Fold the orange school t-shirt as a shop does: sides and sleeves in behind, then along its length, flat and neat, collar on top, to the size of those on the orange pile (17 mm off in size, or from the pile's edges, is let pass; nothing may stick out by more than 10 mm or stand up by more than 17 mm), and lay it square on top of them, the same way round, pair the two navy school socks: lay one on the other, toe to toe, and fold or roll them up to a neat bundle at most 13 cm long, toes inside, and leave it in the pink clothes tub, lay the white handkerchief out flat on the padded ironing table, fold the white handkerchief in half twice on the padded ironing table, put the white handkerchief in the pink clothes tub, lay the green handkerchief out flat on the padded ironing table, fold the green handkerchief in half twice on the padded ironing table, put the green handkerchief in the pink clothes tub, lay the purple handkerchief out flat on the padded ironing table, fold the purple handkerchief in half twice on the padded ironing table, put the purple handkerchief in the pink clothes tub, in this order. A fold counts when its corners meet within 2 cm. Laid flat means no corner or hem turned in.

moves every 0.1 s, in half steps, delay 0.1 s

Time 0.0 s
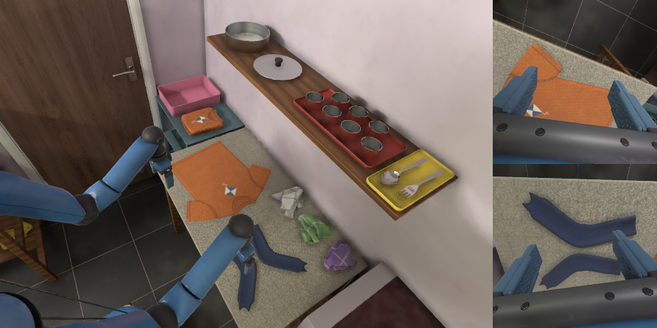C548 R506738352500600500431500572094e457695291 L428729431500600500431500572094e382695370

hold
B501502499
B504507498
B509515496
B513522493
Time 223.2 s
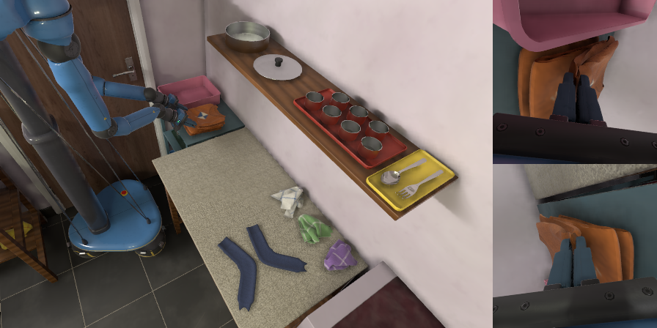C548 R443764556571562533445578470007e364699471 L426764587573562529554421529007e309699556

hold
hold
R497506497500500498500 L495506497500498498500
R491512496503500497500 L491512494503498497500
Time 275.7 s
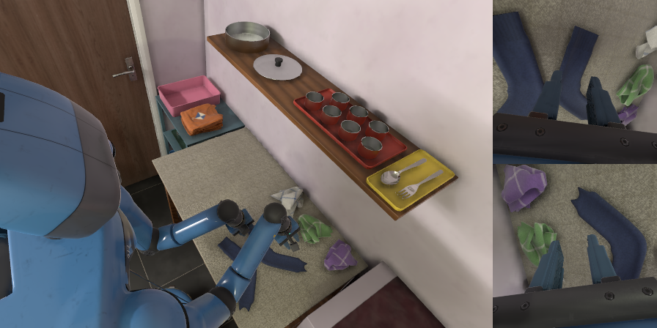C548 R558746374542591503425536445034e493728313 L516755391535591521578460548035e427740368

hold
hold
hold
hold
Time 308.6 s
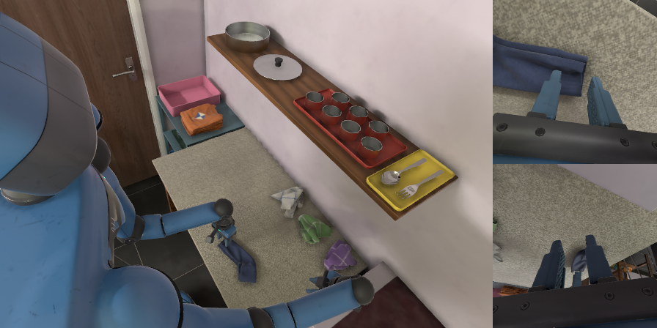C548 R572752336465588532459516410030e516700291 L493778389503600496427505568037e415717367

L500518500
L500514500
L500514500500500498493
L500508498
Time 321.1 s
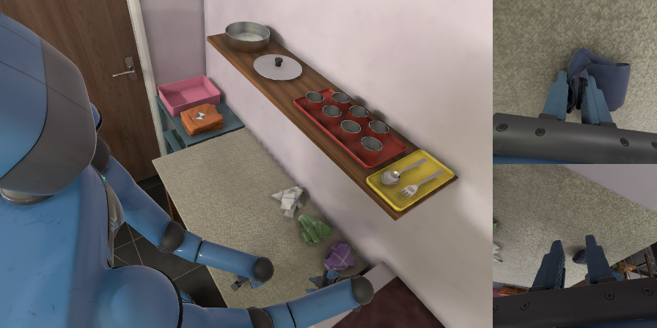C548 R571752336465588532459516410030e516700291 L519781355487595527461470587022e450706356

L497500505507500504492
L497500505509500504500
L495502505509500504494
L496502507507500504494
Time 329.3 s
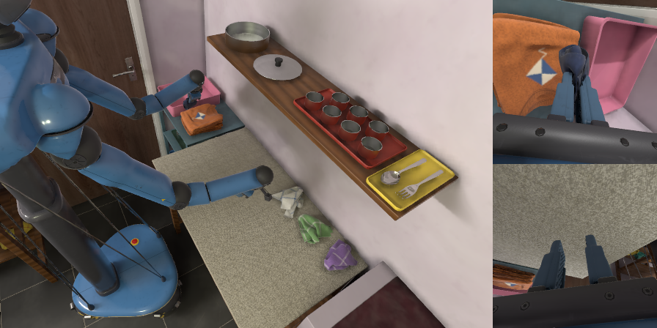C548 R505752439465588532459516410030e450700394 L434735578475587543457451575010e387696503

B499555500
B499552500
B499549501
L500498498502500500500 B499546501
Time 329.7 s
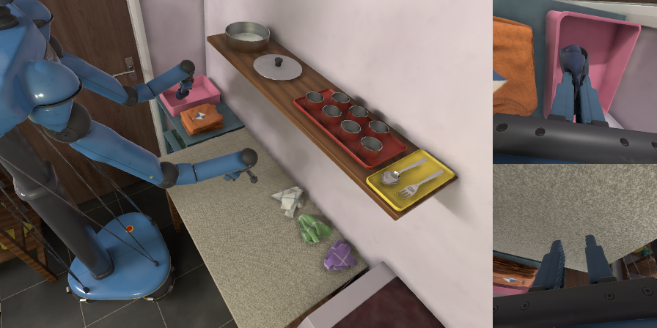C548 R491752460465588531459516410030e436700414 L420736599475587543457451576010e373696524

B499541500
B499537500
B499533500
B500527500
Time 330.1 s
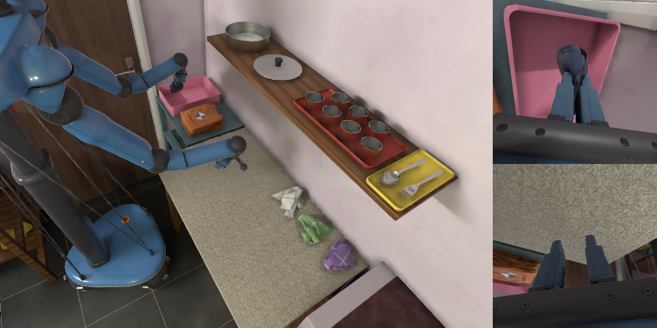C548 R479752478465588531459516410030e424700433 L408736617475587543457450575010e360696543

B500522500
B500518500
B499513500
B500507500
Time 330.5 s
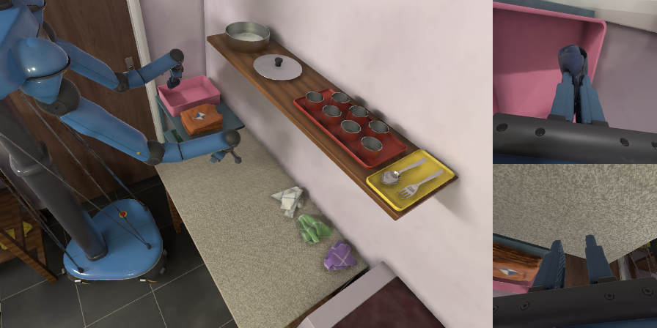C548 R475752485465588531459516410030e420700439 L404736624475587543457450575010e357696549

hold
hold
hold
hold
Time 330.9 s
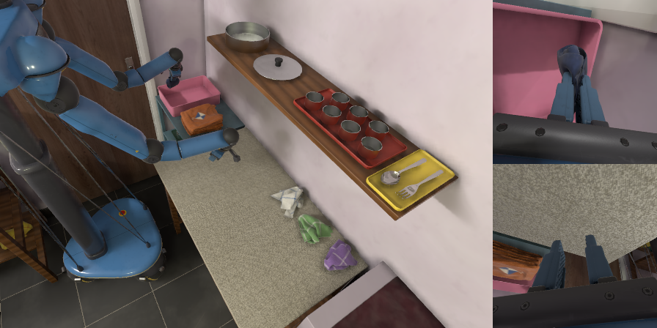C548 R474752486465588531459516410030e419700441 L403736625475587543457450575010e356696550

hold
hold
hold
hold
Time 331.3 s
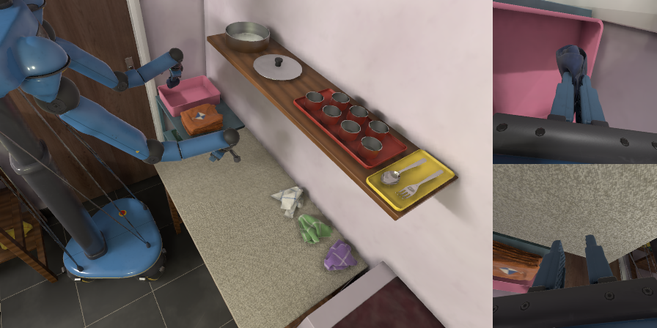C548 R474752486465588532459516410030e419700441 L403736625475587543457450575010e356696550

hold
hold
hold
hold
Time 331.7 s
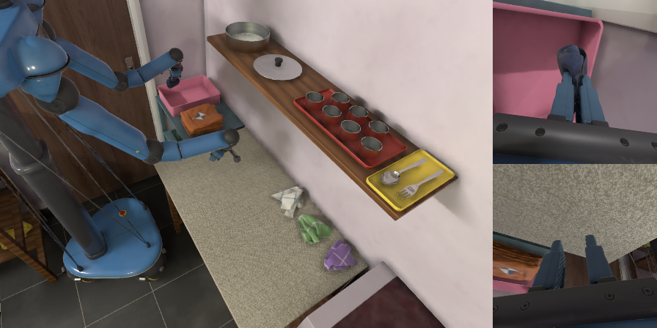C548 R474752486465588532459516410030e419700441 L403736625475587543457450575010e356696550

hold
R500502500 L500502500
R500512500e500514500 L500512500e500514500
R500528500e500532500 L500528500e500532500
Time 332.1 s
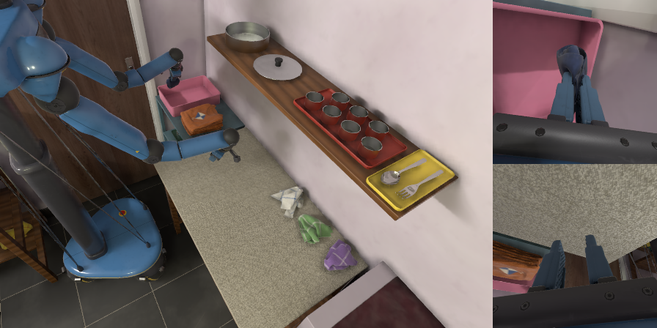C548 R474752486465588531459516410030e419700441 L403736625475587543457450575010e356696550

R500540500e500542500 L500540500e500542500
R500540500e500542500 L500538500e500542500
R500530500e500532500 L500530500e500532500
R498512500e500516500 Le500516500
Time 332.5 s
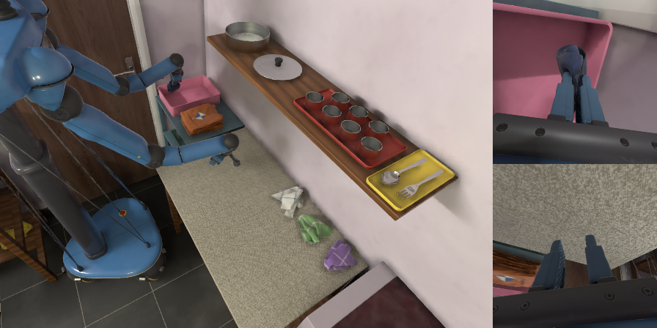C548 R474760486465588531459516410030e419708441 L403744625475587543457450575010e356704550

hold
R499500498
hold
hold
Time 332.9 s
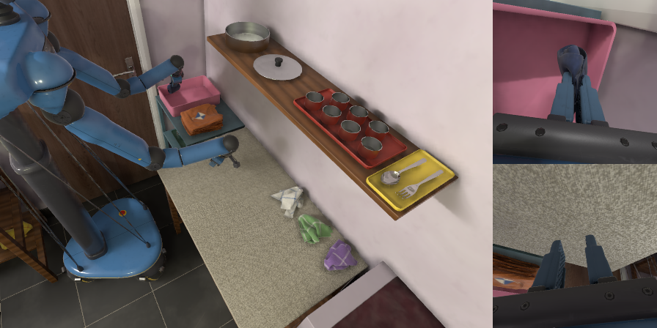C548 R474762486465588532459516410030e419710441 L403745625475587543457450575010e356706550

hold
hold
hold
hold
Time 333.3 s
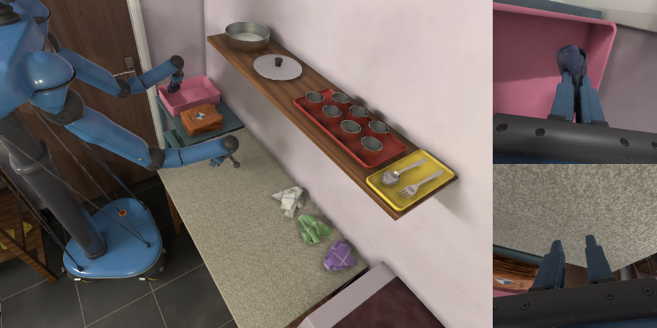C548 R474762486465588532459516410030e419710441 L403746625475587543457450575010e356706550

L492514508505500503500
L485530519511500505500
L482536522511500505500
L482534520511498507500
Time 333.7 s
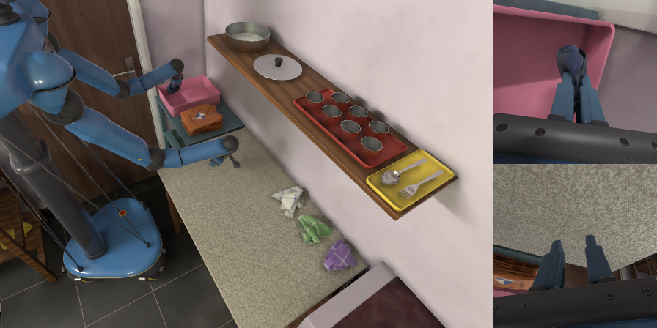C548 R474762486465588532459516410030e419710441 L401750628473584547458445573010e355707550

L482534520513498507500
L484534521513500505500
L484534521511500505500
L484532521511500507500
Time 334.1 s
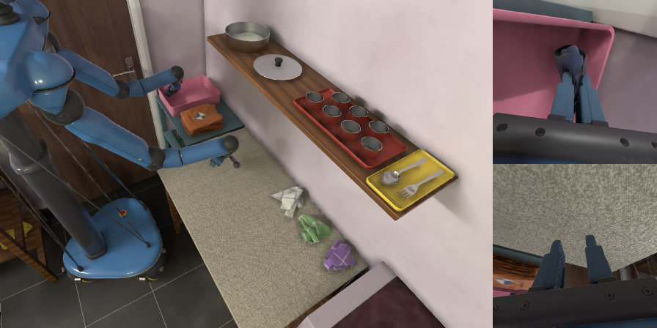C548 R474762486465588532459516410030e419710441 L397758633468578554460438567010e354707550

L484532521511500507500
L485532519511500505500
L492528508507500504500
L500526498
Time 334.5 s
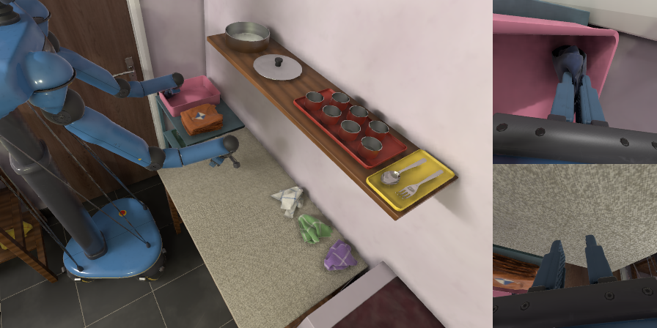C548 R474762486465588532459516410030e419710441 L394765637465572559463431562010e355707551

L504524493
L504524491
L506522491495500497500
L507522489491500494500
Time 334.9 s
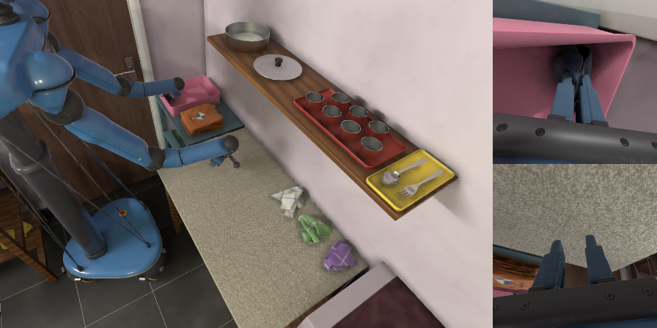C548 R474762486465588532459516410030e419710441 L395771636464572559463431562010e356705552

L507522489489500493500
L507522487487500493500
L508526485484500490500
L508532485484500490500
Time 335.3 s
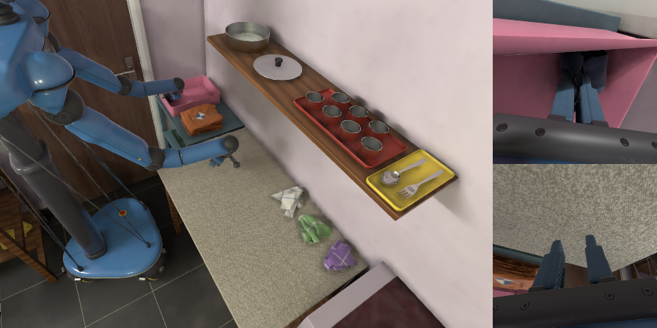C548 R474762486465588532459516410030e419710441 L396776633469579552460439568010e357704553

L504522491489500493500
hold
hold
hold
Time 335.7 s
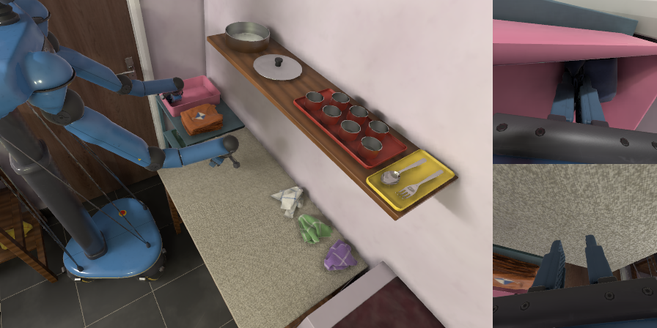C548 R474762486465588532459516410030e419710441 L397779632472583548457445572010e357703554

L501502496494500499510
L501500494492500498518
L501498494493500496500
L502494492493500496518
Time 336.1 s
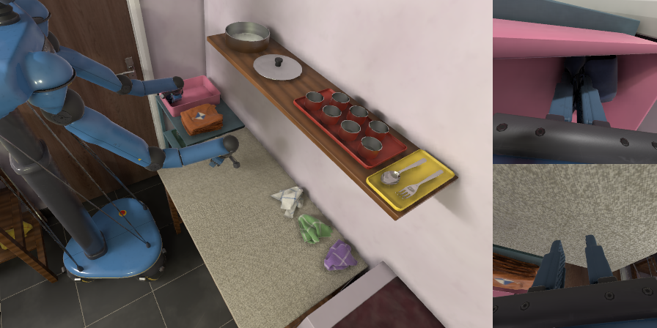C548 R474762486465588532459516410030e419710441 L398779631473585545457448573020e357703554

L504486491
L505480489497500497503
L505478489
L507478489498500500500
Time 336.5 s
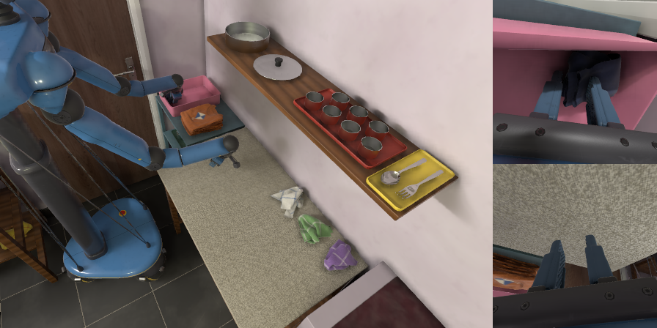C548 R474762486465588532459516410030e419710441 L399776629475587542455451575033e355705553

L507478489496500499500
L509476490497500497504
L514466493491500494500
L521454497485500492500
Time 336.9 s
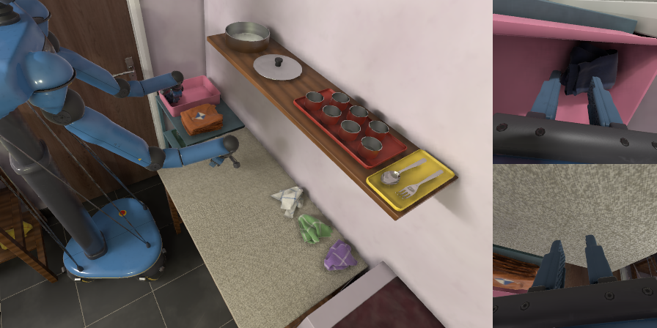C548 R474762486465588532459516410030e419710441 L401770626477589540455454577037e354707551

L525448500482498491500
L525450500482500489500
L525450500482500489500
L525448498480500489503
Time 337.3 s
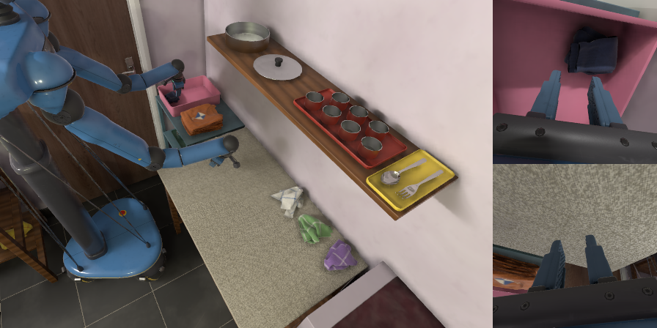C548 R474762486465588532459516410030e419710441 L406759626484595527452468582037e356703555

L530444495480500489500
L535442492482500489500
L539440491480500489500
L535444490482500489500
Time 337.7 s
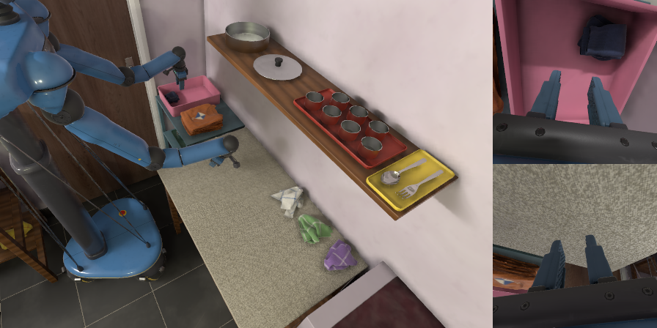C548 R474762486465588532459516410030e419710441 L414747625493599513450485585041e360696561

L520466495489500493500
L506490500
hold
hold
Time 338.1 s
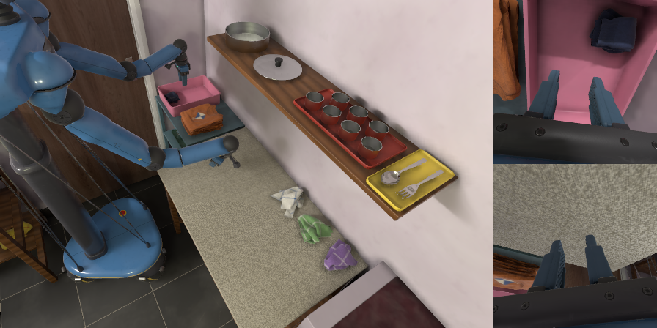C548 R474762486465588532459516410030e419710441 L418741624497600506449493586040e363691565

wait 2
R503492511500516502500 L508500485501502496500
R504486524499530504500 L518500471501504494497
R505484528499536504500 L521500466502506492500
R506484526500536502500 L523498467501508490500
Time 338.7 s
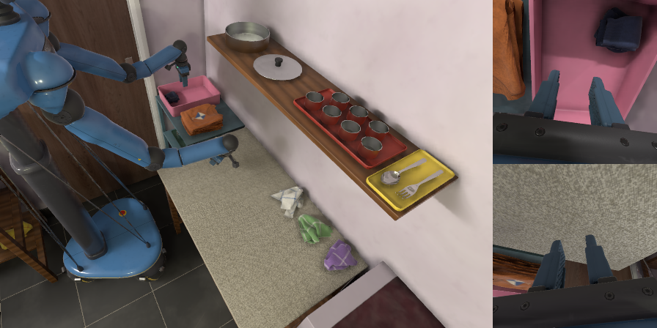C548 R474760489468588535449515415030e418710441 L420741621499600507451493587040e362693563

R506484524500536502500 L521500466501508490500
R506486526499536504500 L521500466502506492500
R508484527499534504500 L521500466502506492500
R508484525499534504500 L520500468502506492500
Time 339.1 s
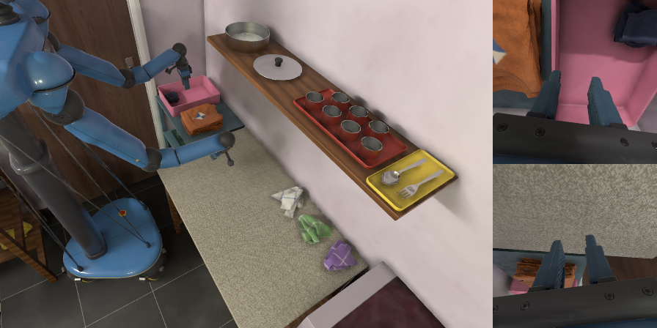C548 R476757494477588542427513433030e415712441 L425741614506599508455495589037e361698558

R506486524497536503500 L522500469502506492500
R506486524497536503500 L523500467501506490500
R506484524500536502500 L521500466501508490497
R506484526500536502500 L521500466502508492500
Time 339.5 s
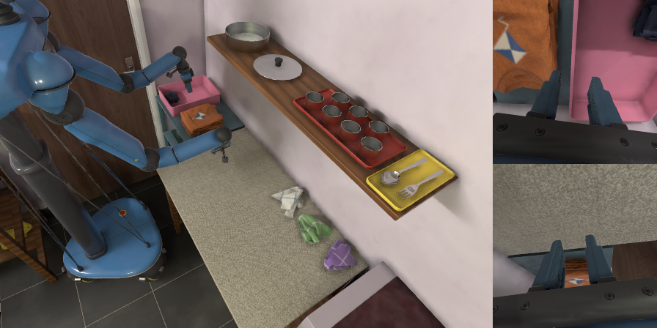C548 R478754500486588545411509455030e413713442 L430741606513599509459497591037e360702553

R508484525499534504500 L520500468502506492500
R509486523499534504500 L520500468502506490496
R506486524499536504500 L521500466502506490500
R506486524499536504500 L521498466502506492500
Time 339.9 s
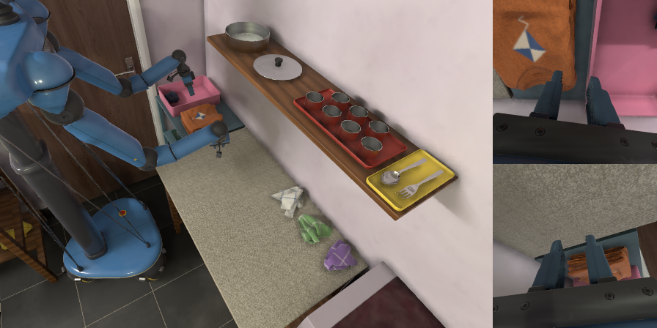C548 R479750506497588547402507481030e411714444 L434741599520597510464498593033e359705548

R507484522500534502500 L521500466500508492500
R507484522500534502500 L520500468500508492500
R507484522499536504500 L520498468502506490500
R509484523497536503500 L521500466502506490497
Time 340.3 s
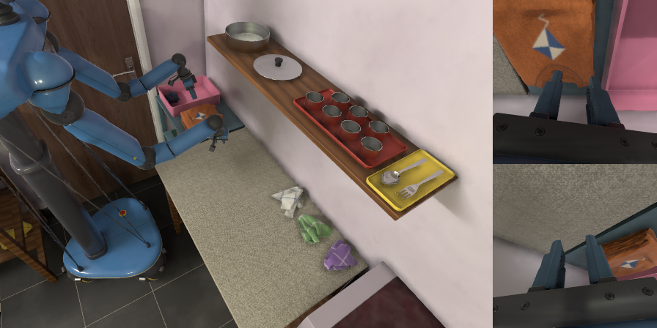C548 R481747512509589545401504512030e409714447 L440741591528595510469499595033e358708543

R507486522497534503500 L521500466502506492497
R505486522499536504500 L523498467502506492500
R507484522500536502500 L521500466502506490500
R507484522500534502500 L520500468501506490500
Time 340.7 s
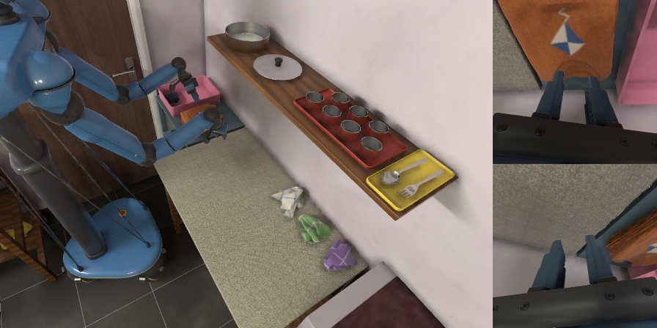C548 R482744516517590541407502536030e408713449 L444741584534594510473499596030e358709541

R505484522499534504500 L521500466500508492500
R505486520499534504500 L518500469502506492500
R503492511500520502500 L511500480501504494500
R501496504500506500500
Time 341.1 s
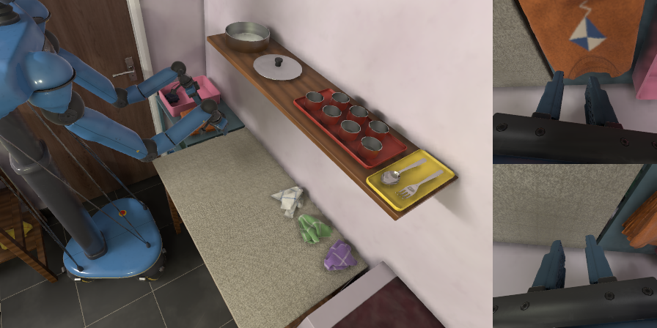C548 R484741521525590534419500559030e409711454 L449741577540591509478500598030e357711537

hold
hold
hold
B500496500
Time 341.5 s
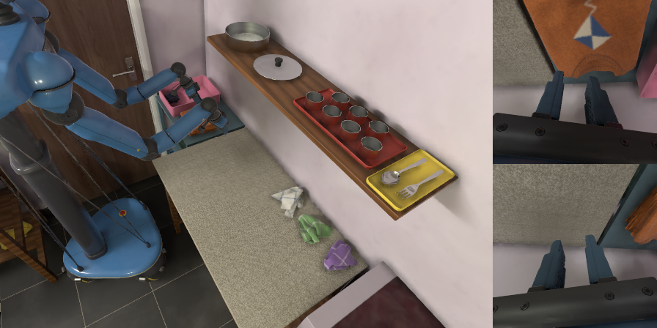C548 R484740521526590534421500561030e409711455 L449741576542591509479500598030e356711537

B501489500
B501482500
B502476500
B502468500
